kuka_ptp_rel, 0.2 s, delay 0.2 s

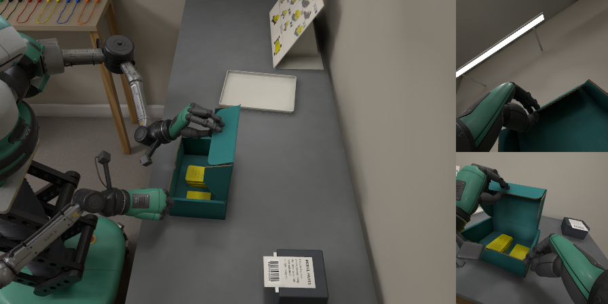R joints 73 74 -68 129 50 -44 78, 514 -144 83, 18 50 -85, 98 -6 17, 0, tips 16 61 116, 26 47 124, 5 42 120, -10 43 56, -22 42 51. L joints 90 29 -99 98 -48 -74 117, 652 -4 209, 98 -16 -11, -12 -1 -99, 3, tips 15 -36 124, 25 -54 126, 5 -56 127, -10 -43 56, -22 -41 51. Torso joints 202. Base. Camera 703 -790 973, -2 68 -73, 100 2 -1

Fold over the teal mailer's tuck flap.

R: PTP_REL {A1 -0.17, A2 -0.13, A3 -0.14, A4 -0.18, A5 -0.20, A6 0.13, A7 0.03}
R: SET_thumb({thumb_x -1.5, thumb_y -6.1, thumb_z 2.9})
R: SET_index({index_x 0.7, index_y 2.7, index_z 0.4})
R: SET_middle({middle_x 0.1, middle_y 2.2, middle_z 0.8})
R: SET_ring({ring_x -0.5, ring_y -0.7, ring_z 1.8})
R: SET_little({little_x 0.1, little_y -1.1, little_z 0.5})
L: PTP_REL {A1 2.76, A2 1.61, A3 1.91, A4 4.91, A5 10.29, A6 0.06, A7 -5.34}
L: GRIP(11.1)
L: SET_thumb({thumb_x 0.0, thumb_y 4.4, thumb_z -0.1})
L: SET_index({index_x 0.3, index_y -5.3, index_z -0.4})
L: SET_middle({middle_x 0.1, middle_y -4.6, middle_z -0.5})
L: SET_ring({ring_x 0.1, ring_y 0.1, ring_z 1.6})
L: SET_little({little_x -0.2, little_y 0.0, little_z 1.0})
SET_torso({t1 1.2})
